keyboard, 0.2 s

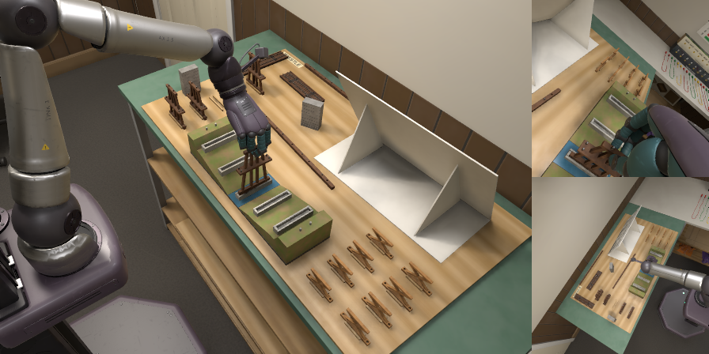R -27 696 721, -2 100 4, 62 4 -78, 3, tips 15 39 124, 21 57 124, 4 56 122, -10 40 66, -21 39 60. Base. Camera 861, 0 74 67, 100 0 0

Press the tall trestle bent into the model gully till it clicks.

> f1 x3
